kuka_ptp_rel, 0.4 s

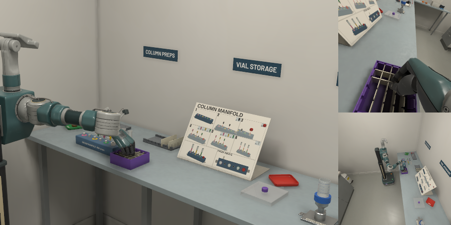R joints 96 85 -110 130 -131 101 -22, 402 -404 888, 36 -3 -93, -25 -97 -7, 0, tips 15 39 125, 16 53 126, 7 44 67, -10 41 59, -22 40 54. Torso joints 636. Base. Camera -1134 -1576 1633, 82 51 -27, 54 -84 3

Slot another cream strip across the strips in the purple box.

PTP_REL {A1 2.54, A2 0.65, A3 3.42, A4 0.72, A5 3.24, A6 3.54, A7 -2.89}
SET_thumb({thumb_x 1.3, thumb_y -3.8, thumb_z 0.2})
SET_index({index_x -0.2, index_y 3.1, index_z 0.3})
